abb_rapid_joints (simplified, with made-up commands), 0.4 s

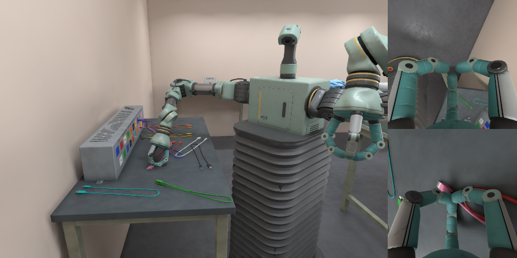R joints 95 68 -116 117 -132 50 26, 512 -318 5, 49 21 -84, -78 -33 -54, 0, tips 0 -7 132, 9 2 131, -5 1 133. L joints 132 73 -102 120 -129 124 21, 420 409 269, 35 13 -93, 87 32 38, 12, tips 0 14 132, 12 -7 132, -12 -7 133. Torso joints 277. Base. Camera 959 586 487, -57 -76 -30, -80 60 -2
T_ROB_R: MoveAbsJ [95.2,68.1,-115.9,116.9,-132.4,49.9,25.8], v10, fine, tool0;
T_ROB_R: g_MoveTo 0.0;
T_ROB_R: Set_thumb [0.0,-7.1,132.2];
T_ROB_R: Set_index [8.7,1.9,130.8];
T_ROB_R: Set_middle [-4.7,1.5,132.8];
T_ROB_L: MoveAbsJ [132.5,73.2,-101.9,119.5,-128.7,123.8,21.1], v10, fine, tool0;
T_ROB_L: g_MoveTo 12.4;
T_ROB_L: Set_thumb [0.0,14.4,132.5];
T_ROB_L: Set_index [12.2,-7.1,132.5];
T_ROB_L: Set_middle [-12.1,-7.3,132.6];
Set_torso [277.1];
Set_base [0.0,0.0,0.0];

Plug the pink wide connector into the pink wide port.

T_ROB_R: MoveAbsJ [95.7,68.2,-115.7,117.2,-131.7,50.4,25.4], v20, fine, tool0;
T_ROB_R: g_MoveTo 16.6;
T_ROB_R: Set_thumb [0.0,10.9,116.3];
T_ROB_R: Set_index [-14.4,-8.6,108.4];
T_ROB_R: Set_middle [18.7,-11.1,105.3];
T_ROB_L: MoveAbsJ [132.6,73.2,-101.9,119.6,-128.7,123.9,21.1], v10, fine, tool0;
T_ROB_L: g_MoveTo 12.7;
T_ROB_L: Set_thumb [0.0,14.4,132.6];
T_ROB_L: Set_index [12.2,-7.3,133.0];
T_ROB_L: Set_middle [-12.1,-7.5,133.1];
